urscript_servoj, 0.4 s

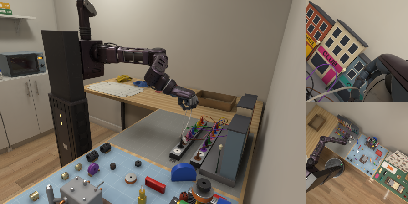R joints 95 68 95 83 -34 -82 -93, 21 -745 207, 18 -31 -93, 36 -86 36, 0, tips 15 32 90, 17 42 91, 6 38 53, -8 36 47, -18 35 43. Torso joints 664. Base. Camera -612 -1045 490, 74 58 -35, 63 -78 3
servoj([1.6517, 1.1955, 1.6571, 1.4529, -0.5925, -1.4357, -1.6201])
rq_move(255)
set_thumb([0.015, 0.032, 0.090])
set_index([0.017, 0.042, 0.091])
set_middle([0.006, 0.038, 0.053])
set_ring([-0.008, 0.036, 0.047])
set_little([-0.018, 0.035, 0.043])
set_torso([0.664])
set_base([0.000, 0.000, 0.0000])

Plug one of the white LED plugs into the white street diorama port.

servoj([2.0915, 1.1679, 1.3981, 1.5199, -0.6833, -1.4206, -1.7301])
set_thumb([0.016, 0.040, 0.086])
set_index([0.018, 0.033, 0.085])
set_ring([-0.008, 0.035, 0.047])
set_base([0.000, 0.000, -0.0001])
